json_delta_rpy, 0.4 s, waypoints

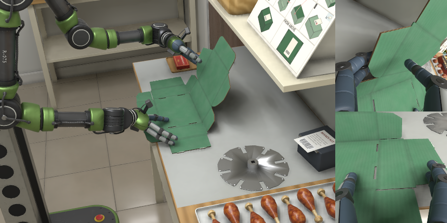R 479 -132 19, 86 -4 -51, -1 -100 6, 126, tips 0 -75 145, 12 74 147, -12 74 147. L 662 130 137, 66 -60 -45, -31 -77 57, 50, tips 0 34 145, 12 -32 146, -12 -33 147. Base. Camera 289 -1529 996, 11 84 -54, 98 -18 -7

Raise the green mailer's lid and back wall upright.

{"right": {"position": {"x": -1.3, "y": -0.1, "z": -8.7}, "rotation": {"roll": -0.9, "pitch": 1.2, "yaw": -0.3}, "thumb": {"thumb_x": 0.0, "thumb_y": -0.5, "thumb_z": -0.2}, "index": {"index_x": 0.0, "index_y": -0.1, "index_z": 0.0}, "middle": {"middle_x": 0.0, "middle_y": -0.5, "middle_z": 0.0}}, "left": {"position": {"x": -45.6, "y": 0.3, "z": 5.2}, "rotation": {"roll": 9.4, "pitch": -14.8, "yaw": -7.9}, "grip": 0.39, "thumb": {"thumb_x": 0.0, "thumb_y": -0.3, "thumb_z": 0.1}, "index": {"index_x": 0.0, "index_y": -0.2, "index_z": 0.0}, "middle": {"middle_x": 0.0, "middle_y": 3.0, "middle_z": -1.0}}, "base": {"forward": 0.8, "left": -0.4, "turn_left": 0.0}}
